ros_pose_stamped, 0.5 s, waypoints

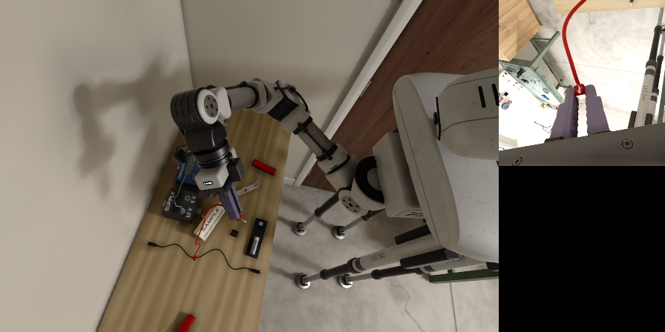R 613 126 502, -36 56 -75, -22 -83 -52, 11. Base. Camera 623 292 1036, -6 -45 -89, -100 -3 8
pose: {position: {x: 0.6134, y: 0.1256, z: 0.5017}, orientation: {x: -0.933, y: 0.055, z: 0.209, w: 0.289}}
gripper: {position: 0.0107}
base: {forward: 0.0000, left: 0.0000, turn_left: 0.000}

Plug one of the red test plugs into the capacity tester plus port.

pose: {position: {x: 0.5869, y: -0.0689, z: 0.5118}, orientation: {x: -0.933, y: 0.075, z: 0.030, w: 0.350}}
gripper: {position: 0.0000}
base: {forward: 0.0002, left: 0.0000, turn_left: 0.000}
